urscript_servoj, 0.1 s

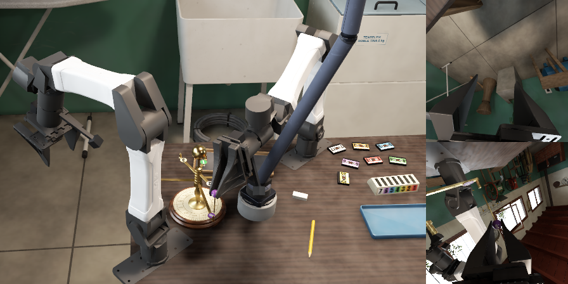R joints 100 1 127 -28 95 12, -18 181 178, -9 98 -18, -98 -5 18, 17. L joints -11 -2 97 67 88 0, 348 349 162, 31 3 -95, -17 99 -2, 75. Camera -591 815 946, 55 -59 -59, -71 -70 4
servoj([1.7415, 0.0192, 2.2194, -0.4869, 1.6502, 0.2030]) # right
rq_move(198) # right
servoj([-0.1847, -0.0373, 1.6906, 1.1756, 1.5431, -0.0084]) # left
rq_move(0) # left

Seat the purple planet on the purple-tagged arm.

servoj([1.7415, 0.0192, 2.2650, -0.5688, 1.6512, 0.2091]) # right
rq_move(203) # right
